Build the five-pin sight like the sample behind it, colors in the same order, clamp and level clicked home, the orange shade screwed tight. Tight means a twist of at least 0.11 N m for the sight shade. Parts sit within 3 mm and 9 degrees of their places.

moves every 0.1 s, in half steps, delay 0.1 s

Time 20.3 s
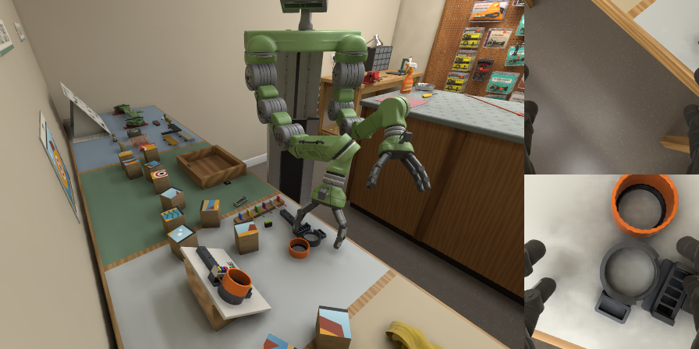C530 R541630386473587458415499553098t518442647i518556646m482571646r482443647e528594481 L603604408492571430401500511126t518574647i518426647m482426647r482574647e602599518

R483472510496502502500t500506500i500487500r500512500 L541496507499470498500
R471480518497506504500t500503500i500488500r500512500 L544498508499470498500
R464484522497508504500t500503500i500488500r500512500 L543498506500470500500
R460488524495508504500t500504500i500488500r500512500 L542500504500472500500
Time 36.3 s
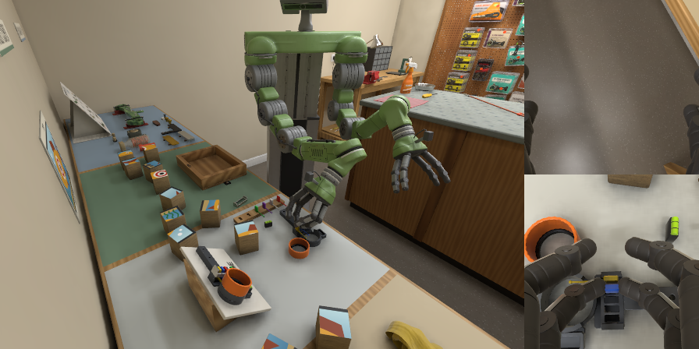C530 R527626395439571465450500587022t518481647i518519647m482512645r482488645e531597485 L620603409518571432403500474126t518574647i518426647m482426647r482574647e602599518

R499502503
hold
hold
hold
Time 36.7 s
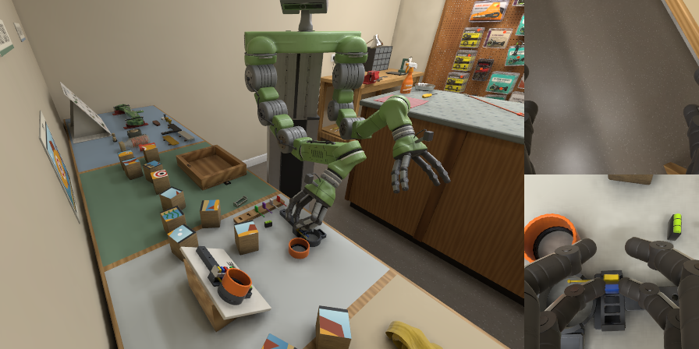C530 R527628395439571465450500587022t518481647i518519647m482512645r482488645e531598485 L620603409518571432403500474126t518574647i518426647m482426647r482574647e602599518

Rm500502499r500498499
Rm500510499r500490499
Rm500509498r500491498
Rm500509498r500491498
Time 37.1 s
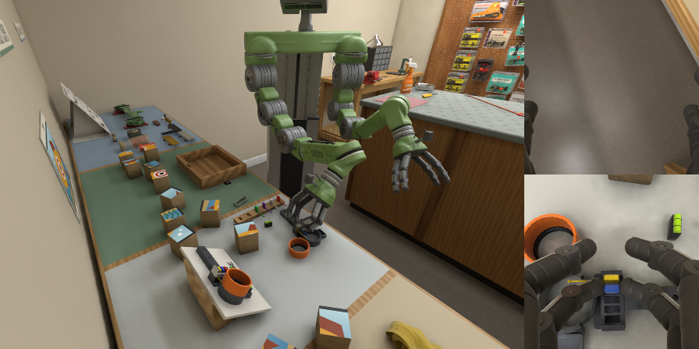C530 R527628395439571465450500587022t518481647i518519647m482516644r482483644e531598485 L620603409518571432403500474126t518574647i518426647m482426647r482574647e602599518

Rm500504501r500496501
Rm500500503r500500503
Rr500503503
Rm500497502r500503502
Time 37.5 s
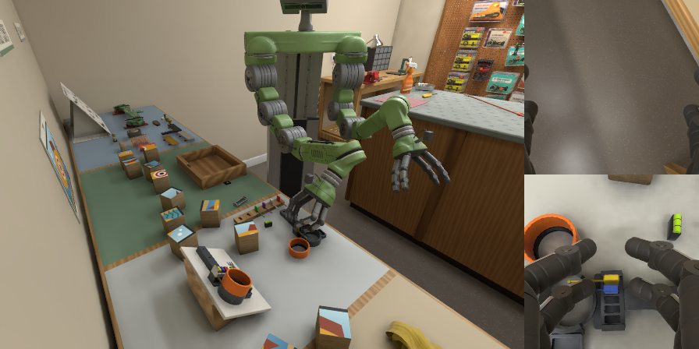C530 R527628395439571465450500587022t518481647i518519647m482522645r482478645e531598485 L620603409518571432403500474126t518574647i518426647m482426647r482574647e602599518

Rr500502501
hold
hold
R497482504
R496464511
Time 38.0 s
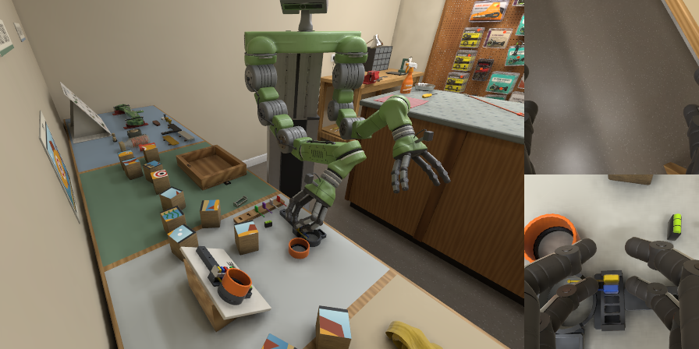C530 R527628395439571465450500587022t518481647i518519647m482520646r482480646e531598485 L620603409518571432403500474126t518574647i518426647m482426647r482574647e602599518

R484460541500498500500
R472470576500494500500
R463482598500492500500
R460492606501492502500
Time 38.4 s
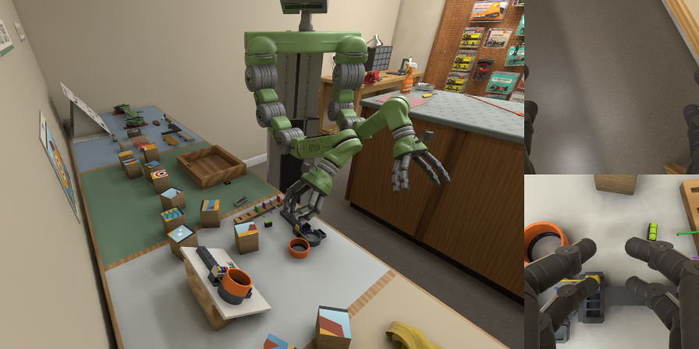C530 R525621403440571463448500585022t518481647i518519647m482520646r482480646e529602491 L620604409518571432403500474126t518574647i518426647m482426647r482574647e602599518

R459500609501492502500
R461504603501492502500
R467520585501494502500
R476534560
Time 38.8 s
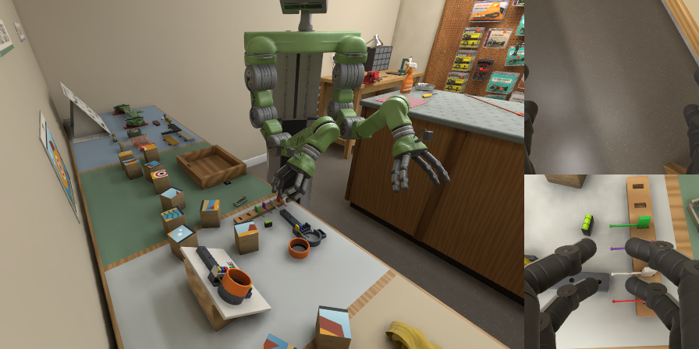C530 R517620424443571458442501581022t518481647i518519647m482520646r482480646e520614509 L620603409518571432403500474126t518574647i518426647m482426647r482574647e602599518

R487536533
R494526512
R499514503
hold
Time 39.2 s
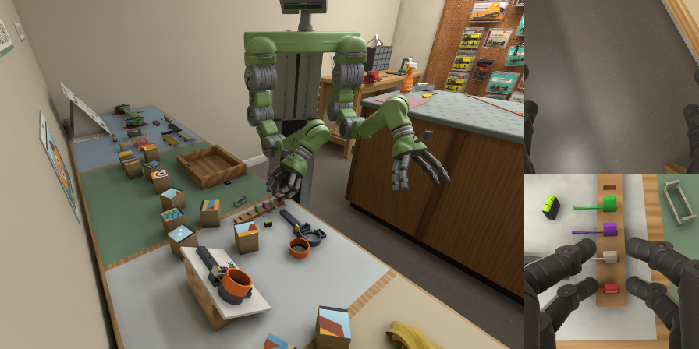C530 R514626432443571458441500581022t518481647i518519647m482520646r482480646e516619518 L620603409518571432403500474126t518574647i518426647m482426647r482574647e602599518

hold
hold
hold
R499500503500498500500
R501500502
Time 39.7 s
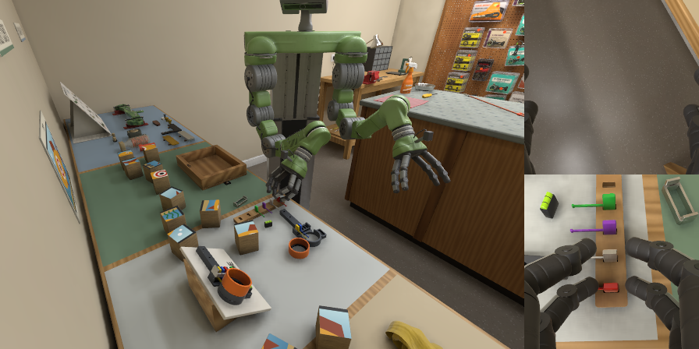C530 R514627432443571458441500581022t518481647i518519647m482520646r482480646e516619518 L620603409518570432403500474126t518574647i518426647m482426647r482574647e602599518

R501500502500500500500
hold
hold
Rm500483495r500516496
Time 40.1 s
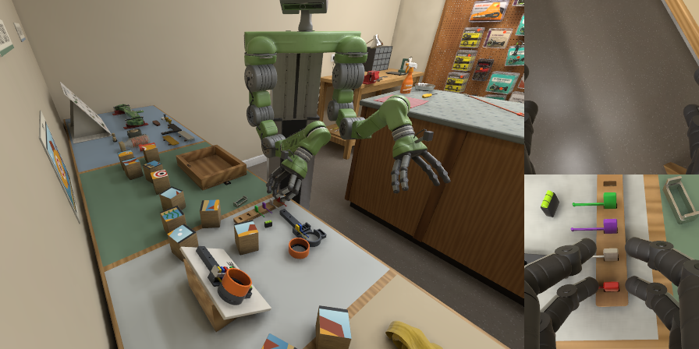C530 R514627432443571458441500581022t518481647i518519647m482520646r482480646e516619518 L620603409518571432403500474126t518574647i518426647m482426647r482574647e602599518

Rm500480492r500520492
Rm500481492r500519492
Rm500481491r500519491
Rm500481491r500519491
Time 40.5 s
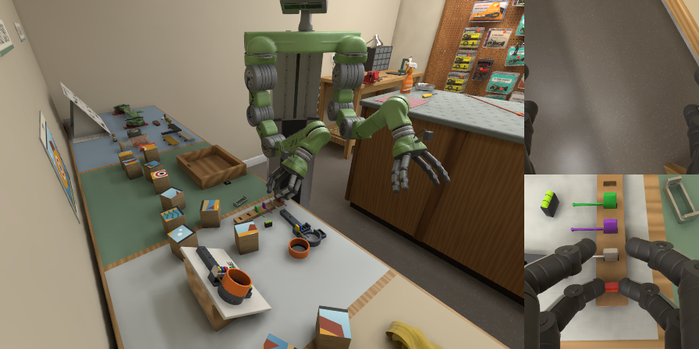C530 R514627432443571458441500581022t518481647i518519647m482512644r482487644e516619518 L620603409518571432403500474126t518574647i518426647m482426647r482574647e602599518

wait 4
R498484501
R501468497
R512466474500502500500
R525474446500504500500
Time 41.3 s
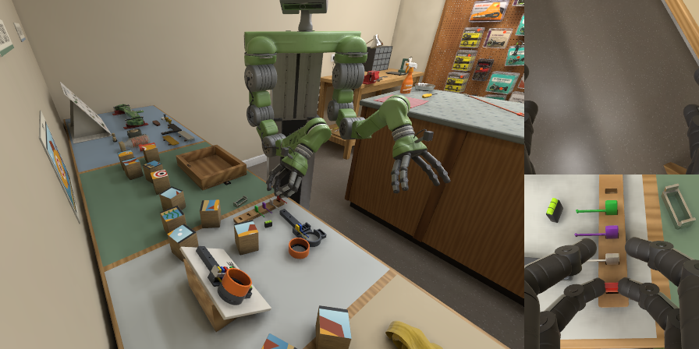C530 R514623431443571458441500581022t518481647i518519647m482512644r482487644e517618517 L620603409518570432403500474126t518574647i518426647m482426647r482574647e602599518

R533484422500506500500
R538494413500506500500
R541498409499506498500
R540500412497506499500
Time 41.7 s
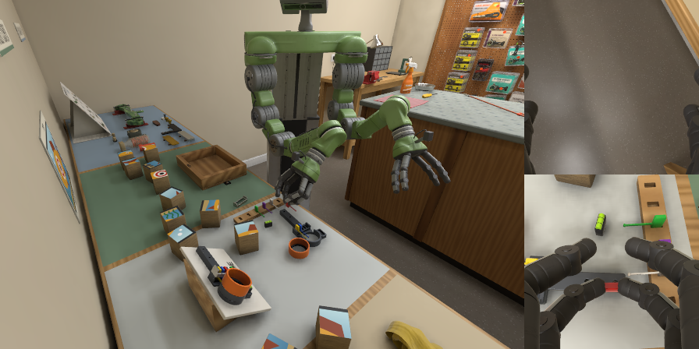C530 R521621415441571462445499583022t518481647i518519647m482512644r482487644e524610503 L620603409518571432403500474126t518574647i518426647m482426647r482574647e602599518

R539502415497506499500
R534506424497504499500
R521512452
R507516483
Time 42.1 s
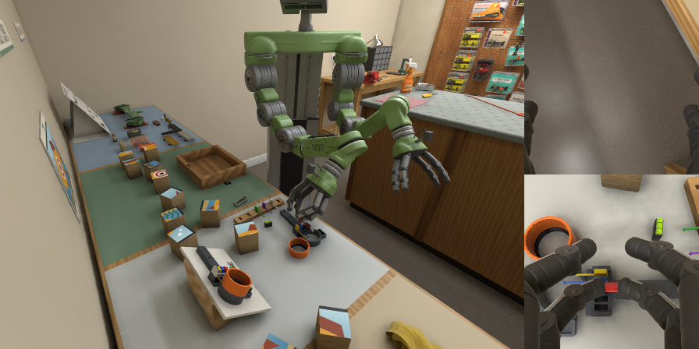C530 R529622398438570464449499586022t518481647i518519647m482512644r482487644e531598488 L620603409518571432403500474126t518574647i518426647m482426647r482574647e602599518

R500512500
R499502503499500498500
hold
hold
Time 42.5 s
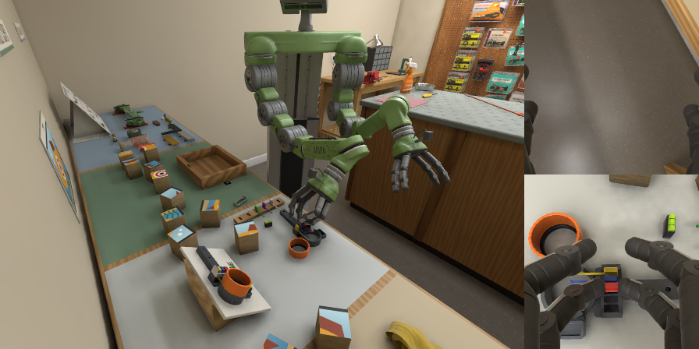C530 R529624397439571464449500586022t518481647i518519647m482512644r482487644e532597486 L620603409518570431403500474126t518574647i518426647m482426647r482574647e602599518

hold
R498500501500498500500
hold
R499504503
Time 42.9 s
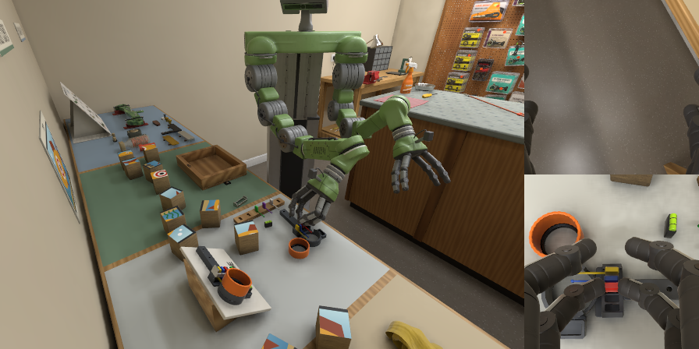C530 R529624397439571464448500586022t518481647i518519647m482512644r482487644e532597486 L620603409518571432403500474126t518574647i518426647m482426647r482574647e602599518

R499508503
R499510503
R499508503
R499508503
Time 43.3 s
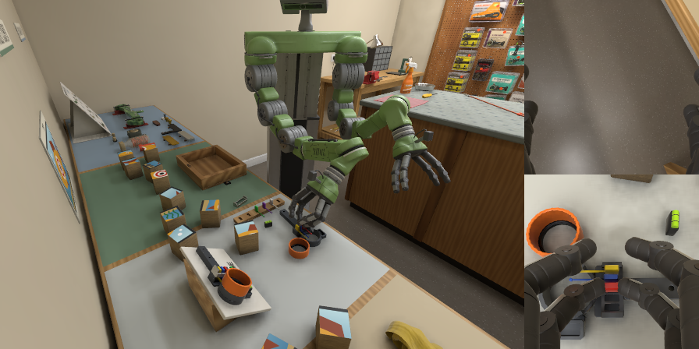C530 R529626397439571464448500586022t518481647i518519647m482512644r482487644e532598486 L620603409518571432403500474126t518574647i518426647m482426647r482574647e602599518

R499508503
R499506503
hold
hold
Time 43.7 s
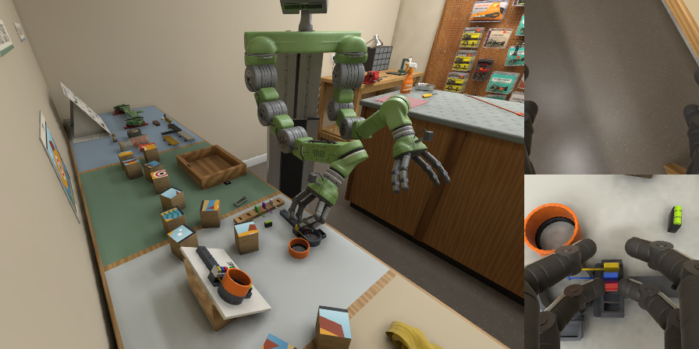C530 R530628397439571464448500586022t518481647i518519647m482512644r482487644e532598487 L620603409518571432403500474126t518574647i518426647m482426647r482574647e602599518

hold
R496498502m500511499r500489499
Rm500509498r500491498
Rm500509498r500491498
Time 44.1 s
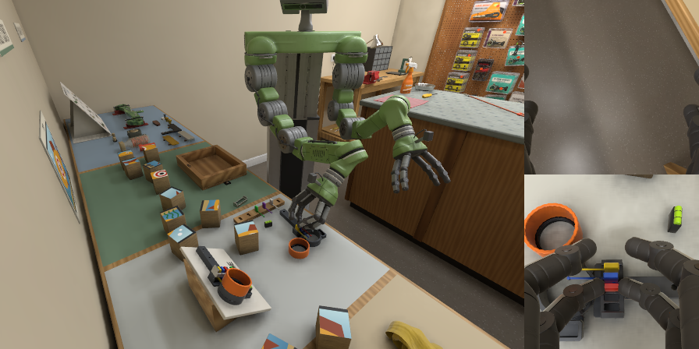C530 R529628397439571464448500586022t518481647i518519647m482516643r482483643e532598487 L620603409518571432403500474126t518574647i518426647m482426647r482574647e602599518

R499498503m500508500r500492500
Rm500502503r500498503
Rm500499503r500502503
Rm500497503r500504503
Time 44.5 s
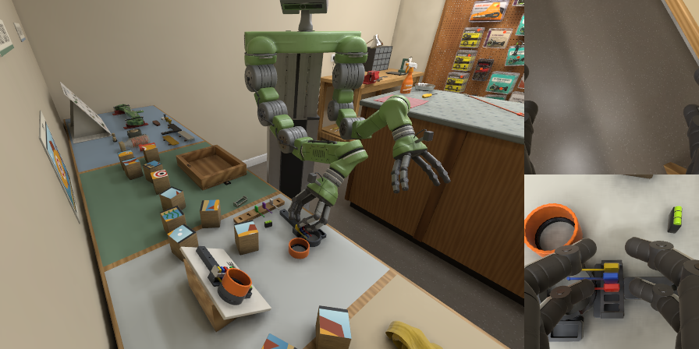C530 R529628397439571464448500586022t518481647i518519647m482523644r482476644e532598487 L620603409518571432403500474126t518574647i518426647m482426647r482574647e602599518

hold
hold
Rm500499501
hold
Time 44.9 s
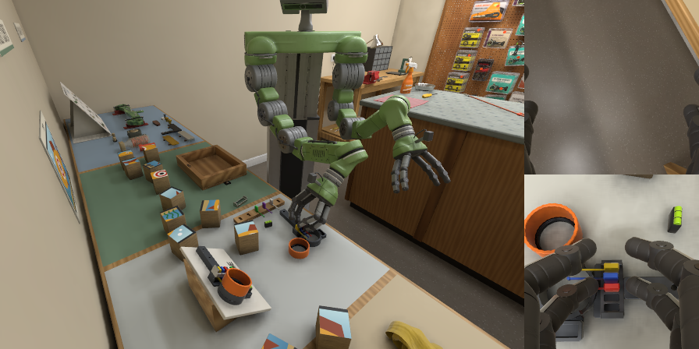C530 R529628397439571464448500586022t518481647i518519647m482520646r482480646e532598487 L620603409518571432403500474126t518574647i518426647m482426647r482574647e602599518

hold
hold
R499482503
R495466509500498500500
R476460534
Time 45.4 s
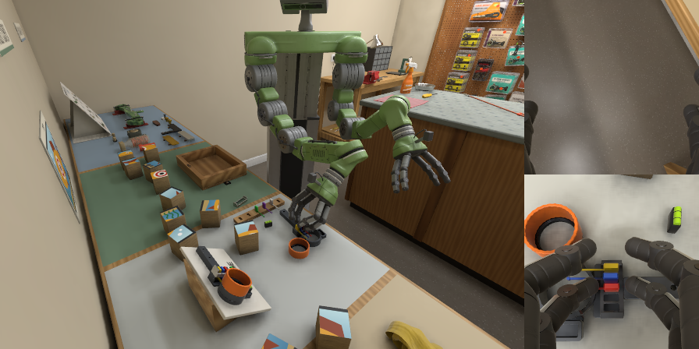C530 R529627397439571464448500586022t518481647i518519647m482519647r482480646e532598487 L620603409518571432403500474126t518574647i518426647m482426647r482574647e602599518

R454466562500496500500
R440480582500494500500
R433492590500494500500
R432500593501494502500
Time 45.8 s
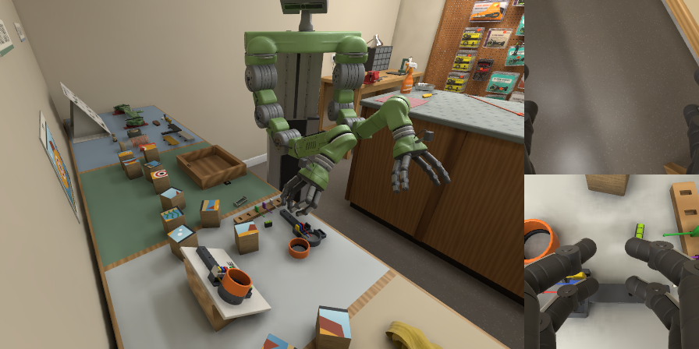C530 R521620410442571460444501583022t518481647i518519647m482519647r482480646e524608500 L620603409518571432403500474126t518574647i518426647m482426647r482574647e602599518

R436504589501496502500
R450520571501496502500
R464534549
R479536526
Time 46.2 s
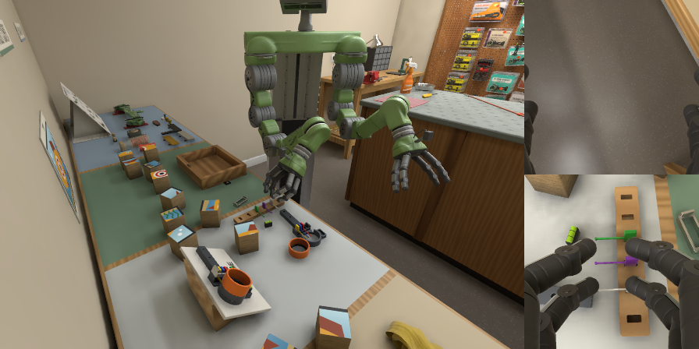C530 R510621424443571458441501581022t518481647i518519647m482519647r482480646e517615511 L620603409518571431403500474126t518574647i518426647m482426647r482574647e602599518

R492526511
R499512503
hold
hold
